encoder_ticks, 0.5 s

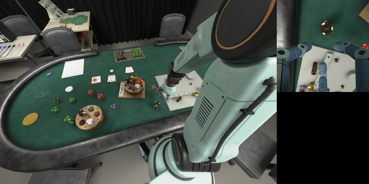R joints 27 5 136 10 32 -8, 268 -138 911, 0 2 -100, 90 -44 -1, 52, tips 0 -34 147, 29 17 147, -30 17 147. Torso joints 241. Base. Camera 39 179 1477, 51 -25 -83, -44 -90 0
2351,2102,3594,2157,2409,1951,52,0,-34,147,29,17,147,-30,17,147,241,0,0,2048

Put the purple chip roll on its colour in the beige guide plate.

2573,2187,3513,2190,2429,1704,52,0,-34,147,29,17,147,-30,17,147,241,0,0,2048
